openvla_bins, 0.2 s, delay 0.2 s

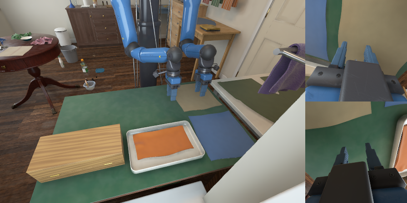R 104 -31 777, 1 84 54, 25 53 -81, 45. L 274 -56 812, 1 84 54, -25 -52 81, 45. Base. Camera 569, 3 -74 -67

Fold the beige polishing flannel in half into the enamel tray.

146 118 144 137 126 131 123 145 118 143 137 127 129 122 128 128 128
